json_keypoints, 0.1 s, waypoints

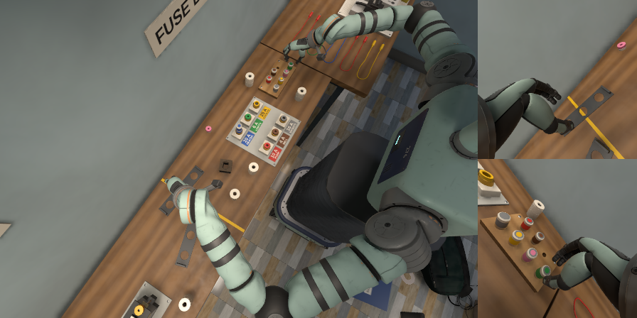R 513 -312 68, 0 0 -100, 99 16 0, 31, tips 12 17 105, 18 61 105, 3 61 105. L 570 374 150, 0 0 -100, -99 10 0, 45, tips 12 -11 104, 18 -69 105, 3 -68 105. Base. Camera 370 397 860, 14 -27 -95, -86 -51 2
{"right": {"points": [513.0, -311.5, 188.1, 487.5, -315.6, 68.2, 537.7, -307.6, 68.0], "thumb": [12.4, 17.4, 104.6], "index": [17.5, 60.6, 105.1], "middle": [3.3, 61.1, 105.4]}, "left": {"points": [569.1, 374.1, 269.6, 537.0, 377.0, 149.4, 602.0, 370.4, 149.7], "thumb": [12.3, -10.6, 104.5], "index": [17.8, -68.7, 105.5], "middle": [3.3, -68.4, 105.1]}, "base": [0.0, 0.0, 0.000]}

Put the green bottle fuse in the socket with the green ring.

{"right": {"points": [512.9, -310.5, 182.6, 487.4, -314.6, 62.7, 537.7, -306.6, 62.5], "thumb": [12.6, 17.1, 104.6], "index": [18.4, 61.0, 105.0], "middle": [3.4, 61.7, 105.4]}, "left": {"points": [568.9, 374.1, 269.7, 536.5, 376.9, 149.6, 602.1, 370.3, 149.8], "thumb": [12.4, -10.3, 104.5], "index": [17.8, -68.9, 105.5], "middle": [3.4, -69.2, 104.9]}, "base": [-0.1, -0.3, 0.000]}
